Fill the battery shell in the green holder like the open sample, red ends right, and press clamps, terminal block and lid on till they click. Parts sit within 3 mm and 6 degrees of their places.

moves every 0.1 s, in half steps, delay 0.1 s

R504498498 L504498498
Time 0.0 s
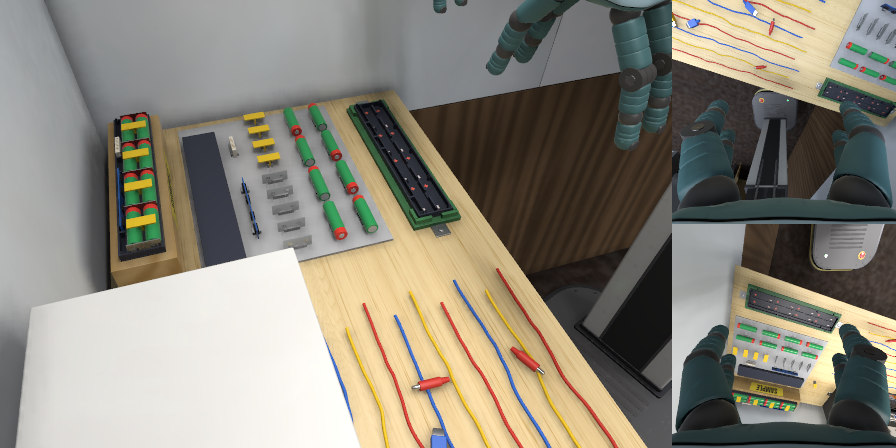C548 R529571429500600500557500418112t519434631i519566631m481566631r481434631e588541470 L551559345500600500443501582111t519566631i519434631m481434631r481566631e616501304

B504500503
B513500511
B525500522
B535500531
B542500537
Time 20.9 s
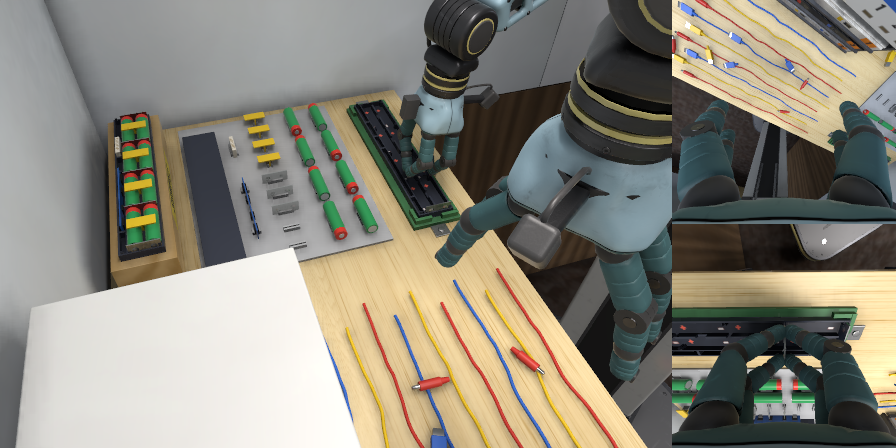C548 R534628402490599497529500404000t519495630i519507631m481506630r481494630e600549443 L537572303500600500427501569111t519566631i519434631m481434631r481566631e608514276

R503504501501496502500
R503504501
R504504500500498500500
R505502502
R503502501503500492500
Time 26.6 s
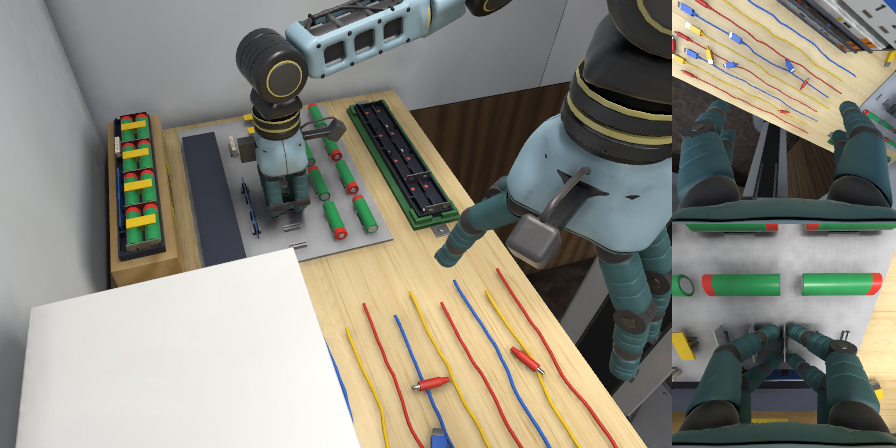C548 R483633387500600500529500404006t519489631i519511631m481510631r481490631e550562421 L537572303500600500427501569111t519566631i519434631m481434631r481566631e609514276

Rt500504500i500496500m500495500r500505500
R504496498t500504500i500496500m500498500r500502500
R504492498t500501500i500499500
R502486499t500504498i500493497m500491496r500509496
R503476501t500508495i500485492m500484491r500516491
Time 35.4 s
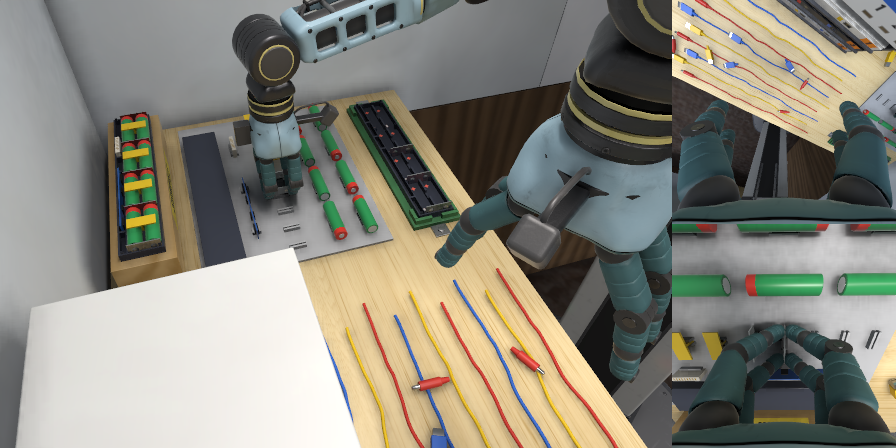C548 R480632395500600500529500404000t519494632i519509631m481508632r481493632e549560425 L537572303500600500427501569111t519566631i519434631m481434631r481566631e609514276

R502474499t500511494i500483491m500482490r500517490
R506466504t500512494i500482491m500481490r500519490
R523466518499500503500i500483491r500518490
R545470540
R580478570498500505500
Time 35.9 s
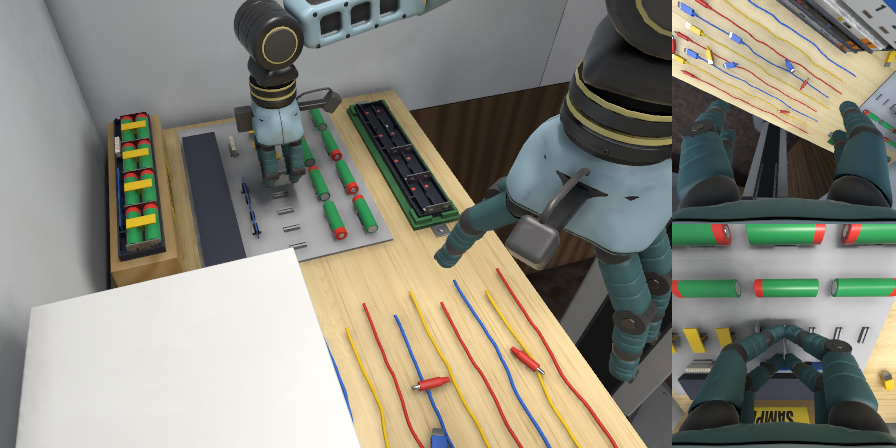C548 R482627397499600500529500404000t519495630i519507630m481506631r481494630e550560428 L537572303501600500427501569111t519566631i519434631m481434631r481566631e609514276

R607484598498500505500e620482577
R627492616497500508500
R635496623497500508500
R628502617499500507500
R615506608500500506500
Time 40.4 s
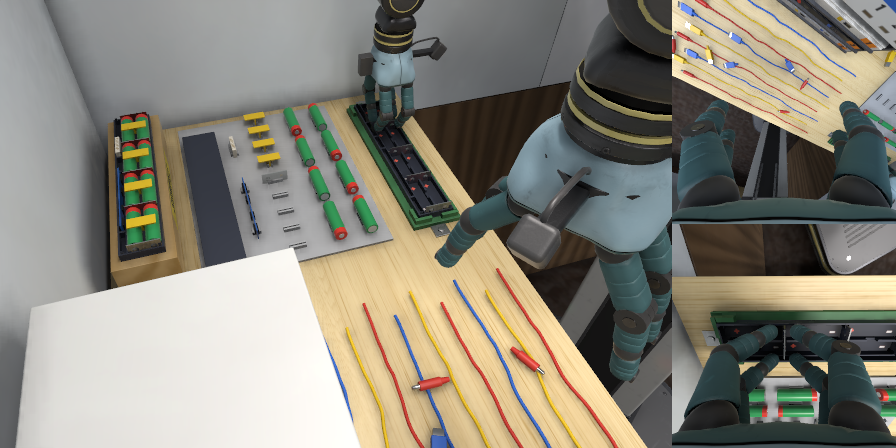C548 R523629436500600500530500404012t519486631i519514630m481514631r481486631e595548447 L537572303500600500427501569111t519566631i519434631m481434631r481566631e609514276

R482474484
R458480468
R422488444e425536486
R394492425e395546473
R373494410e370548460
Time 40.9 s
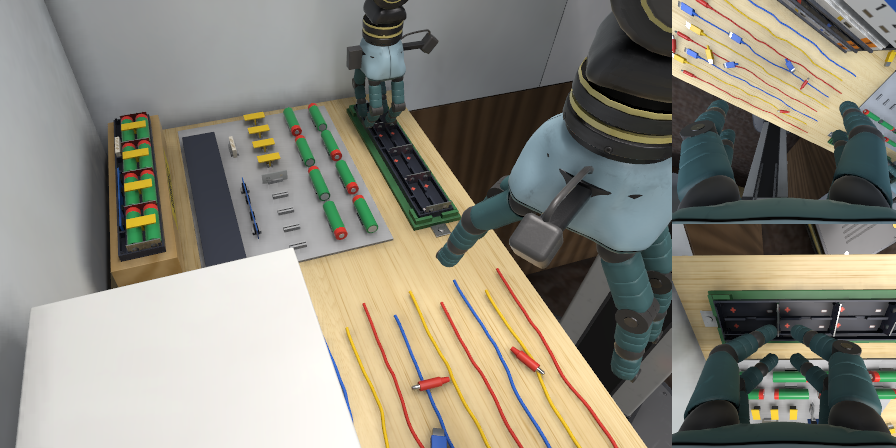C548 R514625429500600500530500404013t519485631i519515631m481515631r481485631e584552445 L537572303500600500427501569111t519566631i519434631m481434631r481566631e608514276

R366494405e362540450
R372498409e367528441
R385502418e380518438
R407506433
R429508450
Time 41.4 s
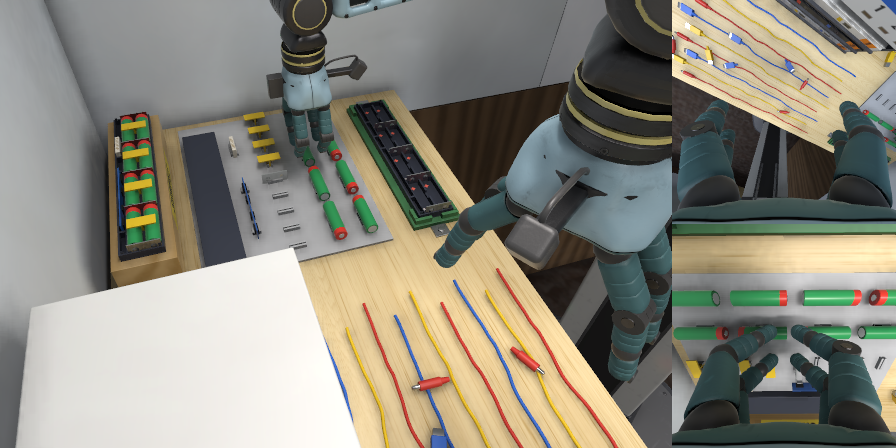C548 R486626410501600500529500404013t519485631i519515631m481515631r481485631e555559433 L537572303500600500427501569111t519566631i519434631m481434631r481566631e609514276

R455508467
R477506482
R492504492
hold
R502502499
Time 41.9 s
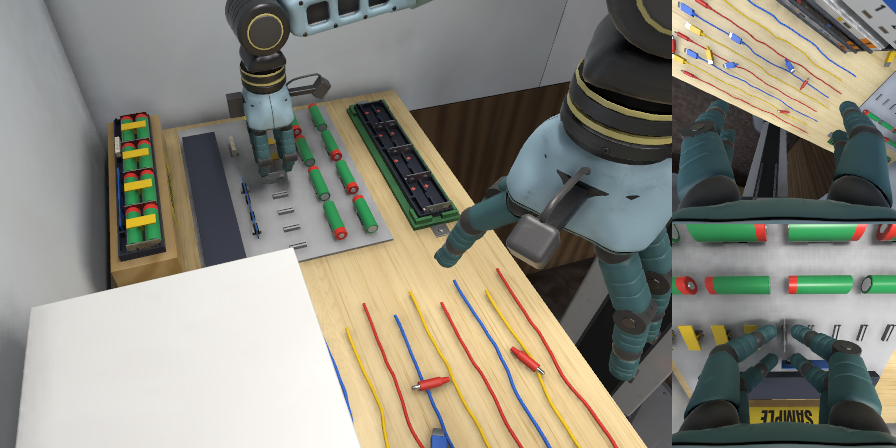C548 R477628404500600500529500404013t519485631i519515631m481515631r481485631e549559428 L537572303500600500427501569111t519566631i519434631m481434631r481566631e609514276

hold
hold
hold
hold
R504506498
R504516498
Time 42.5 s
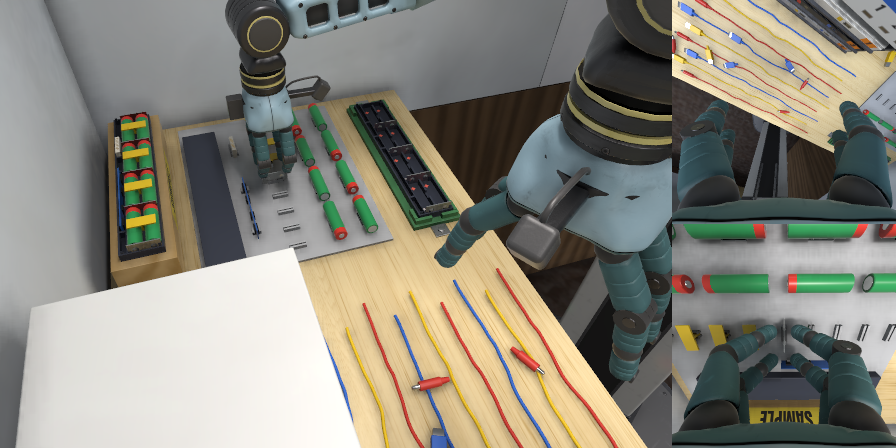C548 R477628404500600500530500404013t519485631i519515631m481515631r481485631e549559428 L537572303500600500427501569111t519566631i519434631m481434631r481566631e609514276

R502522499
R503522501
R503514501
R503508501t500504500i500496500m500495500r500505500
hold
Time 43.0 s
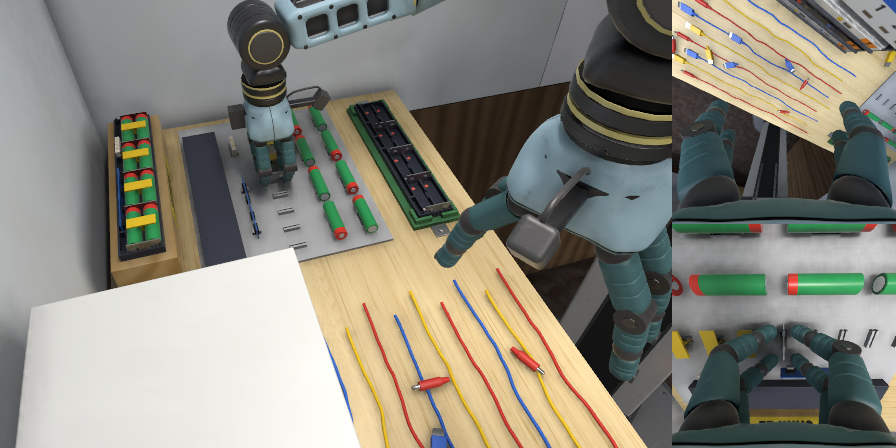C548 R477632404500600500529500404013t519485631i519515631m481515631r481485631e548559427 L537572303500600500427501569111t519566631i519434631m481434631r481566631e609514276

Rt500504500m500495500
Rt500504500i500496500m500495500r500505500
Rt500504500m500495500r500505500
Rt500504500i500496500m500495500
Rt500504500i500496500m500496500r500504500
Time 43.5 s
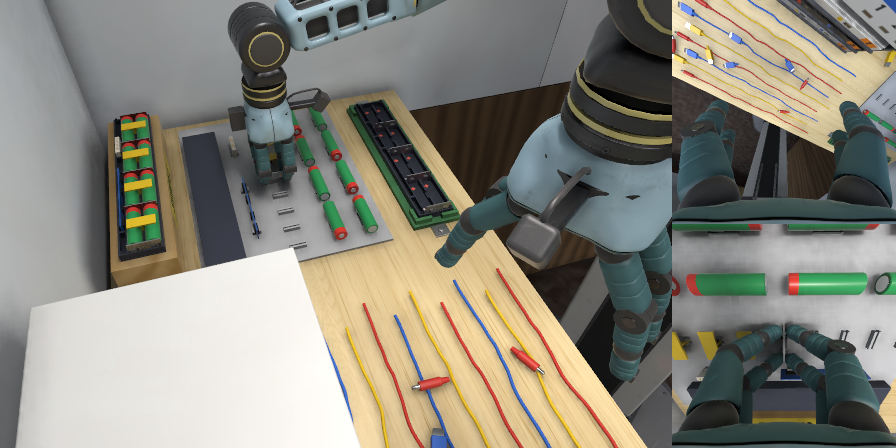C548 R477633404500600500530500404001t519492631i519509631m481508631r481492631e548559427 L537572303500600500427501569111t519566631i519434631m481434631r481566631e609514276

R504494500m500500499r500499500
R504486500t500502499i500498499m500495498r500504498
R502476499t500506497i500490495m500487494r500512494
R503466503t500510494i500484491m500481490r500519490
R516464517t500511494i500482490m500480489r500520489
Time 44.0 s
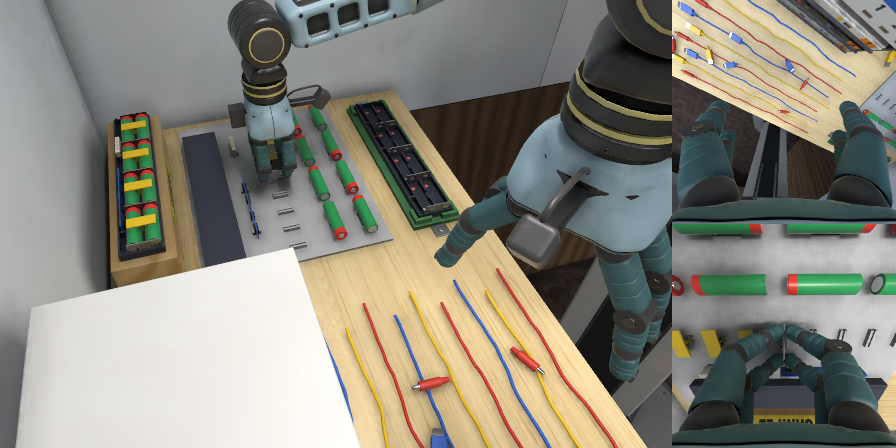C548 R477630403500600500530500404000t519494631i519507630m481506631r481493631e549559428 L537572303500600500427501569111t519566631i519434631m481434631r481566631e609514276

R533468538499500503500i500483491
R560478566498500505500m500481490
R582484591498500505500e596490563
R599490615499500507500e617482566
R608494626499500507500e625472560
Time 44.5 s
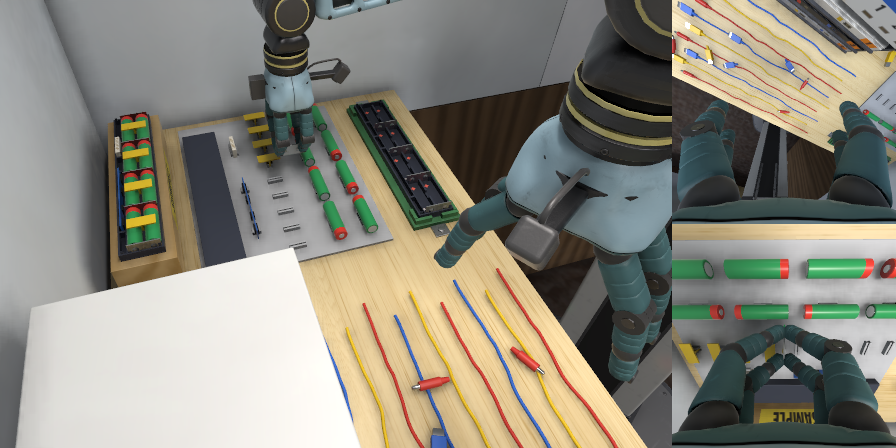C548 R488625416497600499530500404000t519495630i519507630m481506631r481494631e565557440 L537572303501600500427501569111t519566631i519434631m481434631r481566631e609515276

R609498630499500507500e626462551
R605500625499502507500e616458538
R595504612e600460525
R583508598500500504500
R564512575500500504500
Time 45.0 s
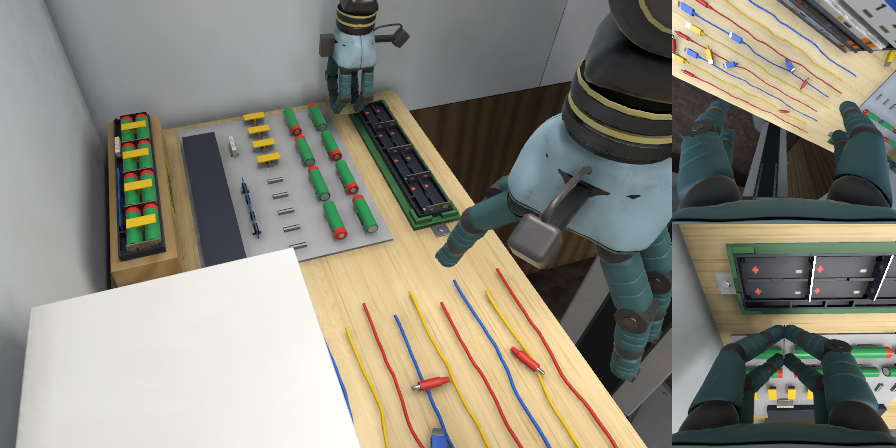C548 R510625442492600497529500404000t519495630i519507630m481506631r481494631e590548448 L537572303500600500427501569111t519566631i519434631m481434631r481566631e609514276

R548514558
R531512537
R519510520
R510506509
hold
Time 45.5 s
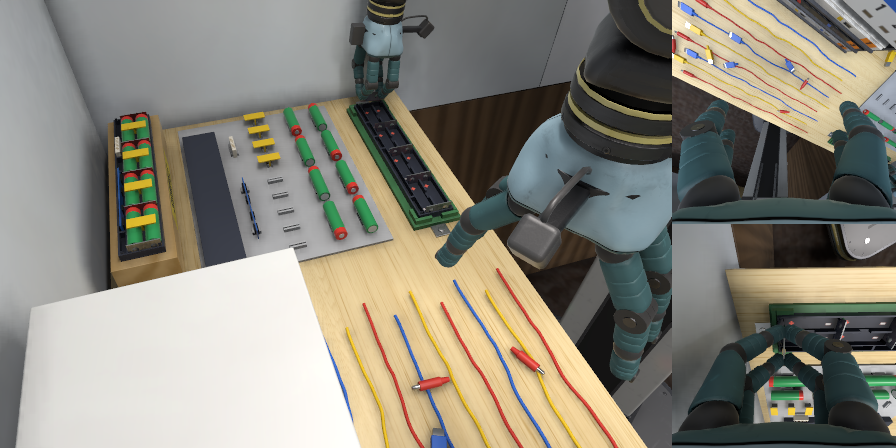C548 R518628452490599497529500404000t519495630i519507630m481506631r481494631e595546448 L537572303500600500427501569111t519566631i519434631m481434631r481566631e608514276

hold
R502500499
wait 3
R503500501501496502500
R503502501501494502500
R503504501
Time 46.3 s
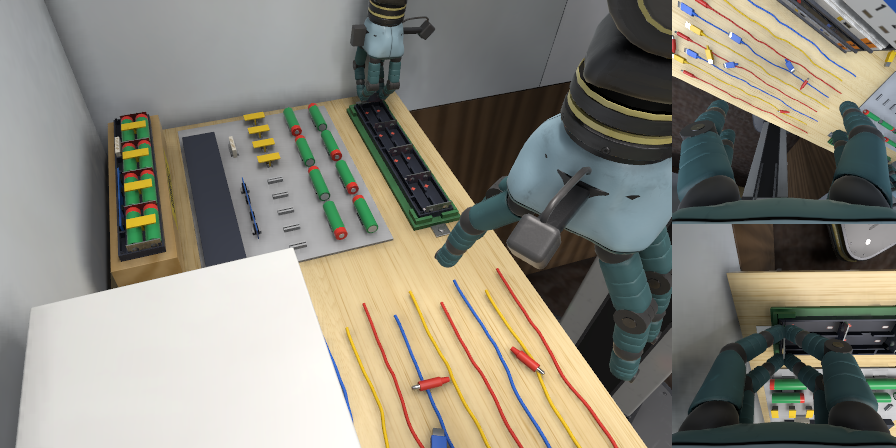C548 R518628452490599497530500405000t519495630i519507630m481506631r481494631e595546448 L537572303500600500427501569111t519566631i519434631m481434631r481566631e609514276

R502506499
R504504500
R507502501499500498500
R505502502503500492500
R500504500505500485500
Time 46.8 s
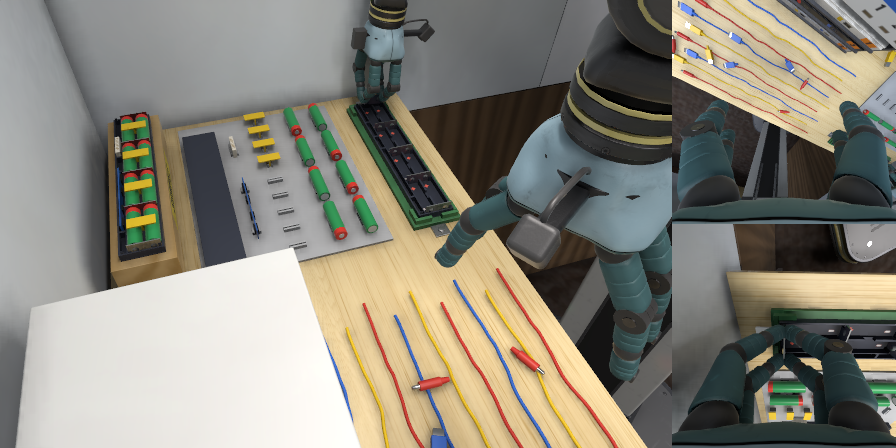C548 R519629452490599497531500405000t519495630i519507630m481506631r481494631e595546449 L537572303500600500427501569111t519566631i519434631m481434631r481566631e609514276

R500506500506500482500
R499506498503500488500
R502506499501500493500
hold
hold
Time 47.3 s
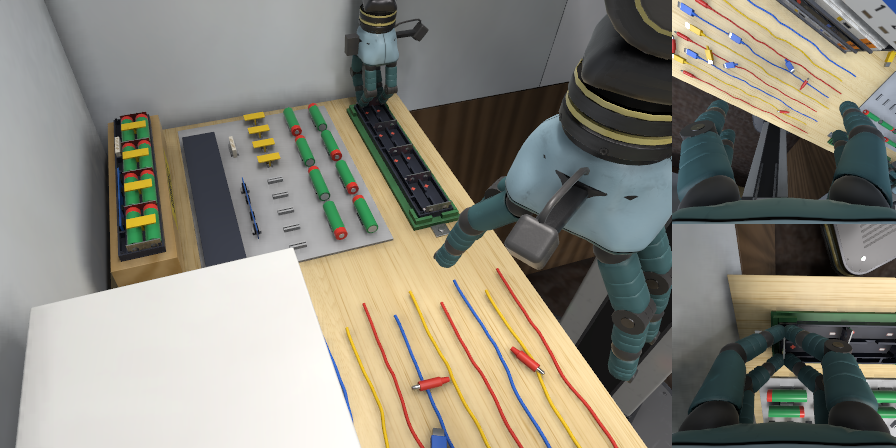C548 R518631452500600500532500405000t519495630i519507630m481506631r481494631e590547450 L537572303500600500427501569111t519566631i519434631m481434631r481566631e609514276

hold
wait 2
R503498501t500507497i500487494m500486493r500515493
Rt500502499i500496498m500495498r500505498
Rt500499500i500501500m500501500r500499500
Rt500497500i500503500m500503500r500497500
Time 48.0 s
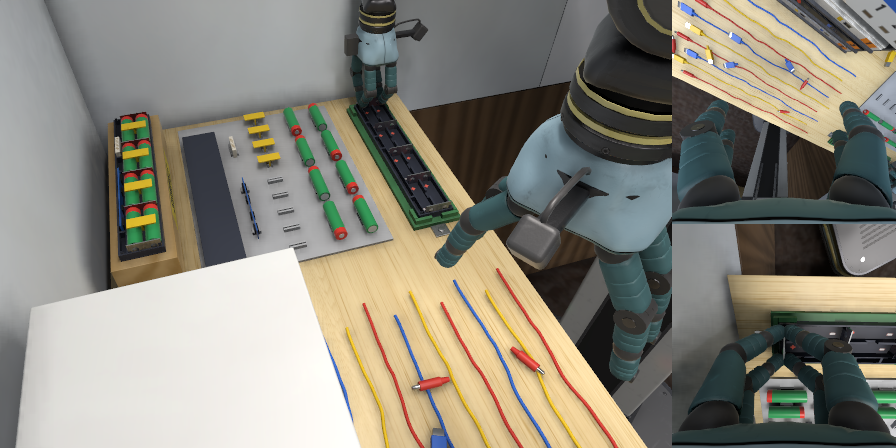C548 R518631452500600500532500405000t519494630i519507630m481506631r481493631e589547450 L537572303500600500427501569111t519566631i519434631m481434631r481566631e609514276

Rt500495500i500505500m500505500r500495500
Rt500494500i500507500m500508499r500494499
R502498499i500504501m500507500r500495500
Rt500497501m500504500r500497500
hold
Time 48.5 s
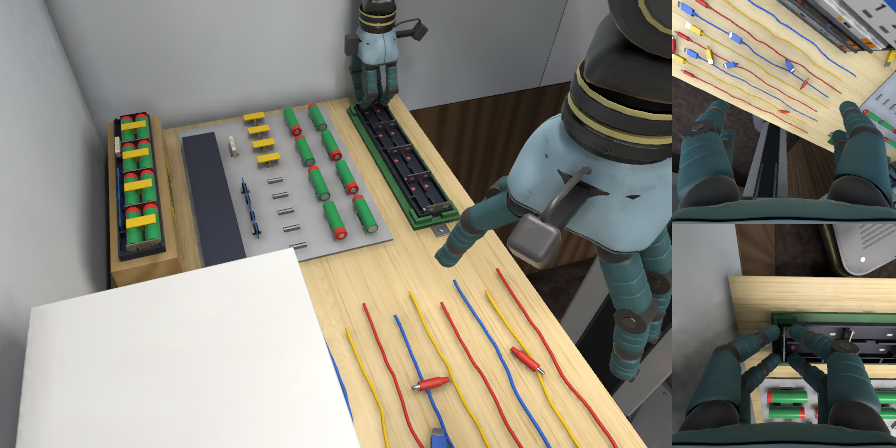C548 R518631452500600500531500405010t519487630i519514631m481514631r481486631e589547450 L537572303500600500427501569111t519566631i519434631m481434631r481566631e609514276

R502492499
R502486499t500494500i500506500m500506500r500494500
R504478500t500492500i500508500m500507500r500492500
R500472496500504500500
R485474480500528500500m500504500r500496500
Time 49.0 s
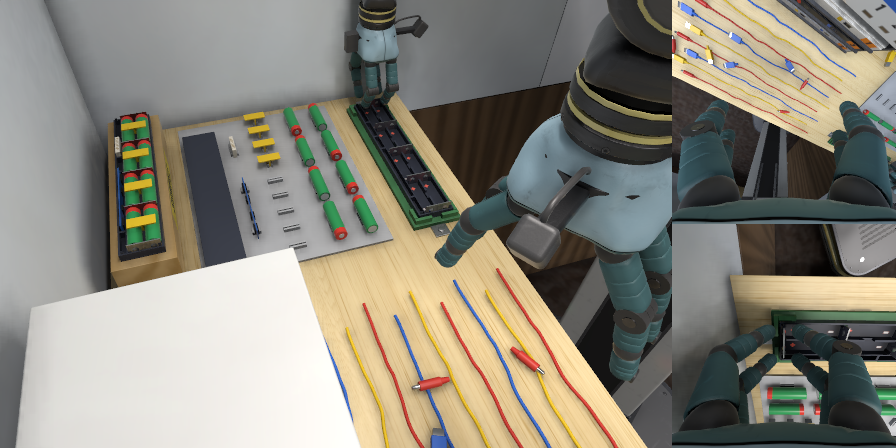C548 R518628452500600500531500405022t519480631i519519631m481519631r481481631e590545450 L537572303500600500427501569111t519566631i519434631m481434631r481566631e609514276

R464480457500558500500e477538471
R436488425500594500500
R412492400500618500500
R400498388500632500500 L502500499
R402504387500636500500
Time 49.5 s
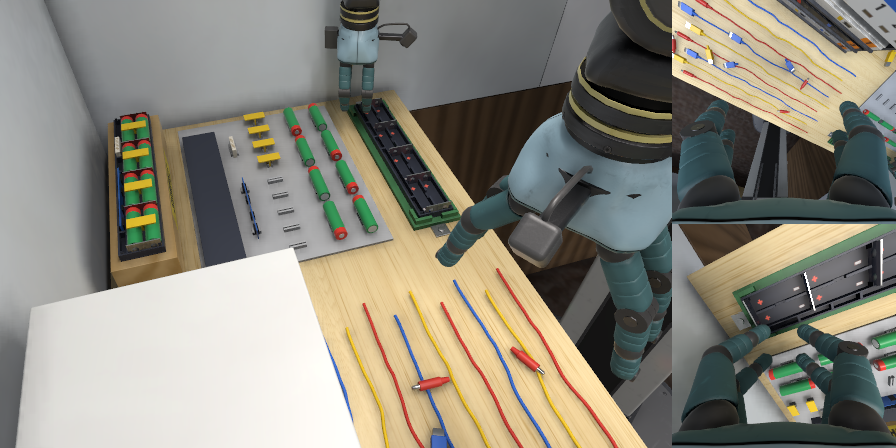C548 R506625439500600500473500404027t519478631i519522631m481522631r481478631e579558439 L537572303500600500427501569111t519566631i519434631m481434631r481566631e609514276

R416508403501628502500
R434510421501616502500e434542402
R458510448501592502500e456528421
R478508468499568503500
R492506486498540501500
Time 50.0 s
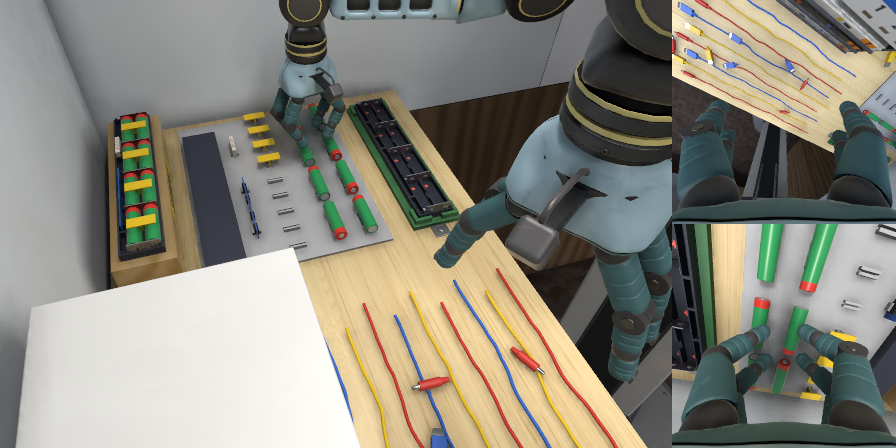C548 R490627421500600500409500459027t519478631i519522631m481522631r481478631e566567420 L537572303500600500427501569111t519566631i519434631m481434631r481566631e609514276

hold
hold
hold
hold
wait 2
R503508501
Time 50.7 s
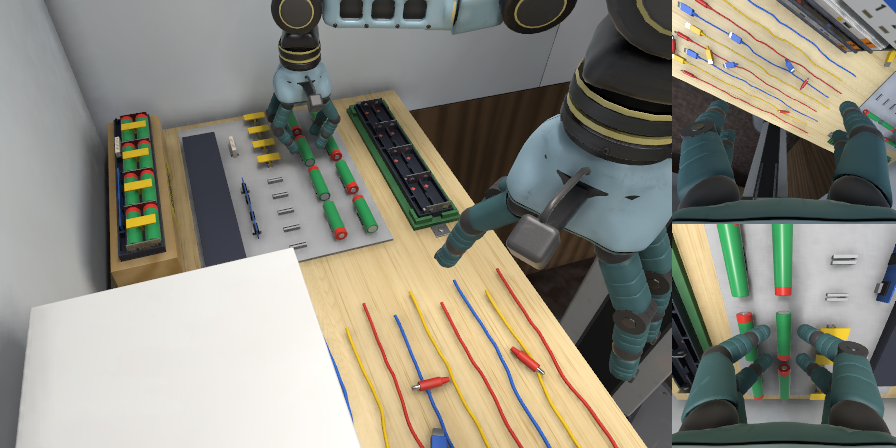C548 R489628420500600500404500471027t519478631i519522631m481522631r481478631e566567419 L537572303500600500427501569111t519566631i519434631m481434631r481566631e609514276

R503518501501500502500
R502524499
R502522499
R502516499
R503508501t500505500i500495500m500494500r500506500
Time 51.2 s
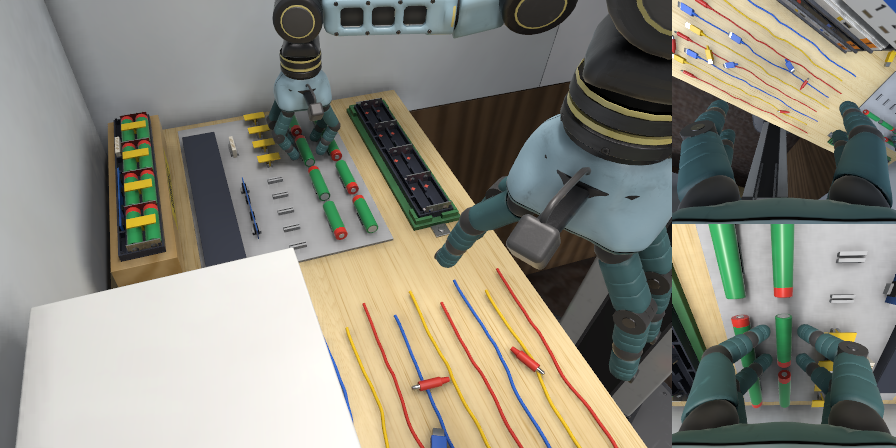C548 R489632420499600500404499471027t519478631i519522631m481522631r481478631e565567418 L537572303500600500427501569111t519566631i519434631m481434631r481566631e609514276

R503504501m500490500r500510500
Rt500505500i500495500m500493500r500505500
Rt500505500i500495500m500495500r500505500
Rt500505500i500495500m500501500r500500499
Rt500501499i500498499m500498499r500503499
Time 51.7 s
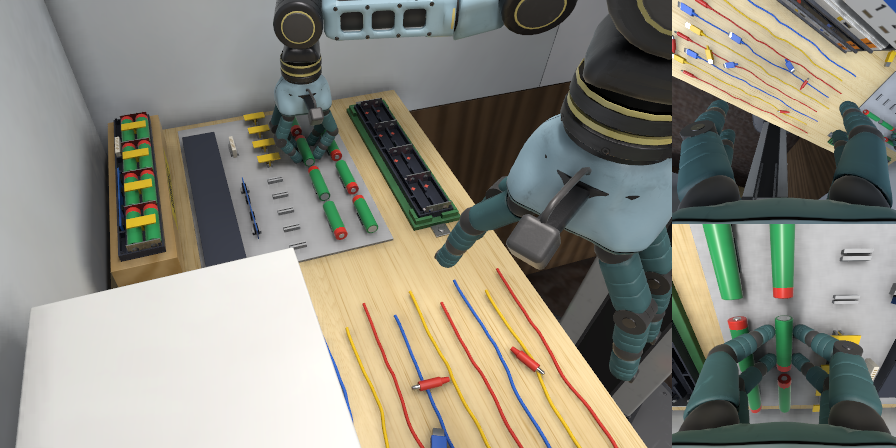C548 R489633420499600500404499471016t519484631i519517631m481516631r481484632e565567418 L537572303500600500427501569111t519566631i519434631m481434631r481566631e609514276

Rt500504498i500493497m500492497r500508497
Rt500507497i500488495m500486495r500513496
R502496499t500508497i500487495m500485495r500514495
R502492499t500508497
R504486498
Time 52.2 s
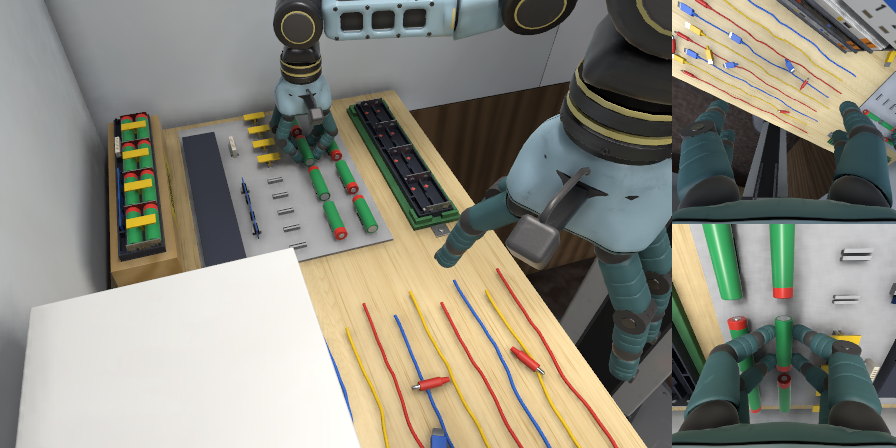C548 R489633420499600500404499471013t519485631i519515631m481514631r481485631e565567418 L537572303500600500427501569111t519566631i519434631m481434631r481566631e609515276

R504476500
R509466505
R529464522499500498500
R556470546497500499500
R590480573495500498500
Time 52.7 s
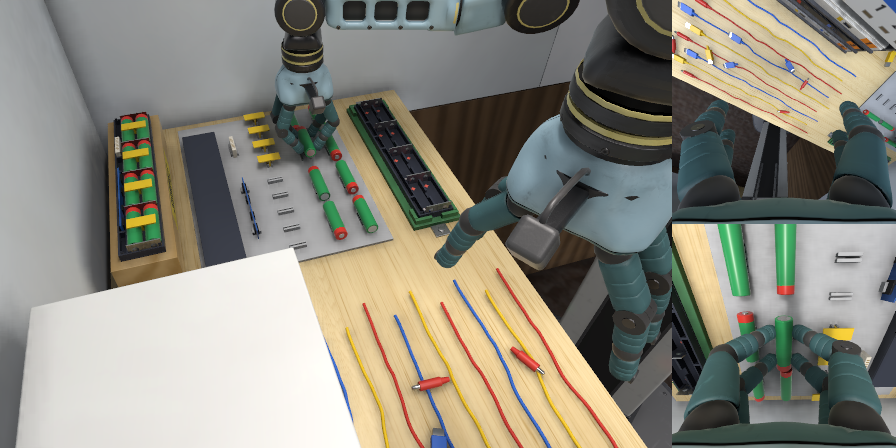C548 R491628422500600500404499471013t519485631i519515631m481514631r481485631e570567421 L537572303501600500427501569111t519566631i519434631m481434631r481566631e609514276

R614488591492500497500
R618496593
R605502584495500498500
R573506560
R546506537
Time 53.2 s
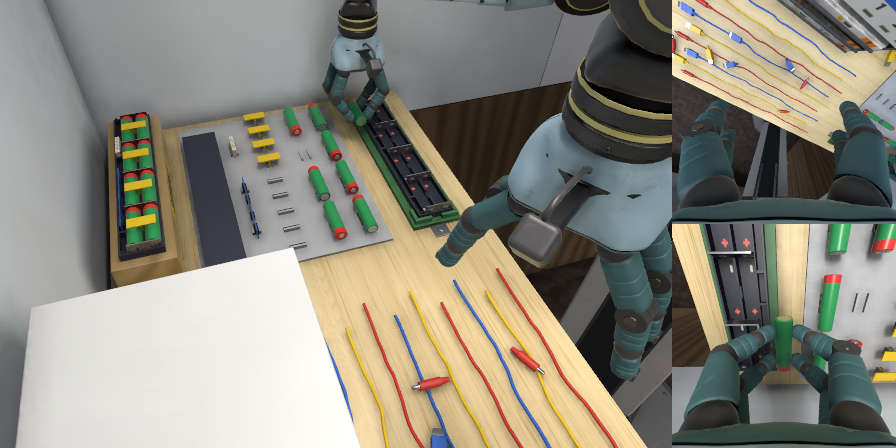C548 R512626438501600495404499471013t519485631i519515631m481514631r481485631e587564426 L537572303500600500427501569111t519566631i519434631m481434631r481566631e609515276

R522504517499500498500
hold
R503502501
R503500501
hold
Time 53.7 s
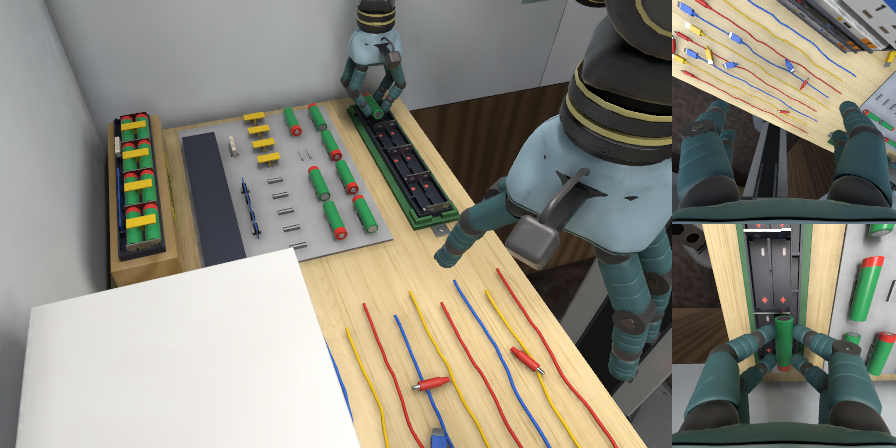C548 R518627443502600494404500471013t519485631i519515631m481514631r481485631e591563428 L537572303500600500427501569111t519566631i519434631m481434631r481566631e609515276

hold
hold
R502504499500498500500
R502508499
R502512499
R502512499
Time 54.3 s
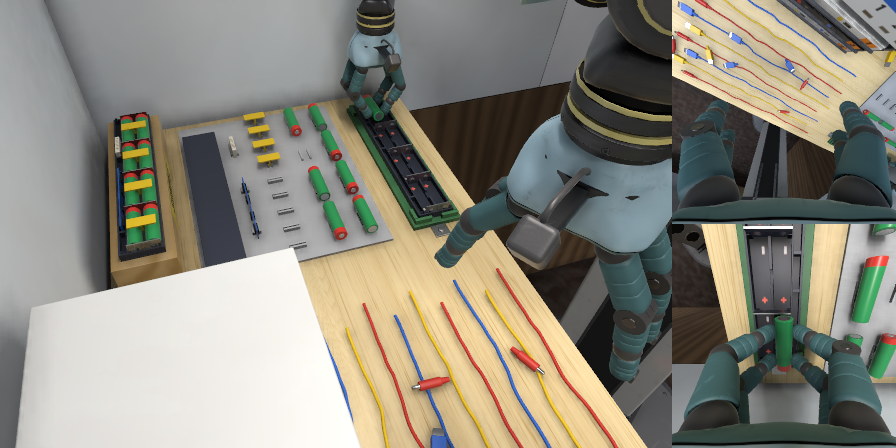C548 R518629443502600494405500470013t519485631i519515631m481514631r481485631e590563428 L537572303500600500427501569111t519566631i519434631m481434631r481566631e609515276

R502510499
R502508499
R501506502
R502502504501500502500
R502502504506500504500
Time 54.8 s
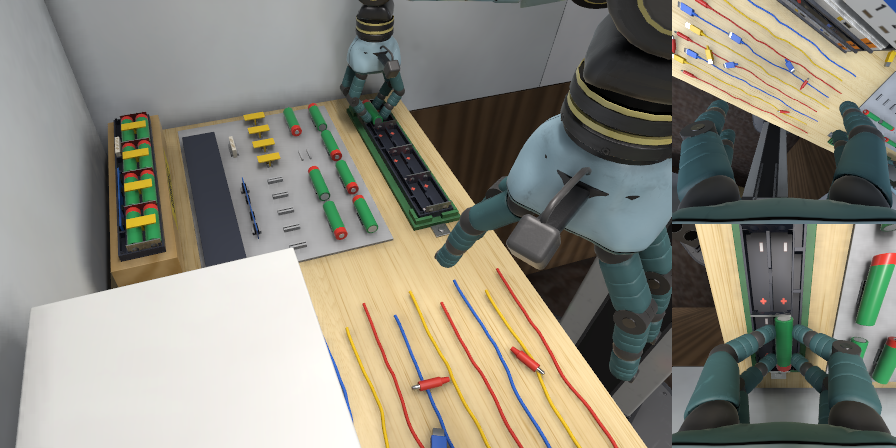C548 R518631443502600494405500470013t519485631i519515631m481514631r481485631e590563427 L537572303500600500427501569111t519566631i519434631m481434631r481566631e609515276

R503502501510500504500
R503500497510500504500
R503500497
hold
hold
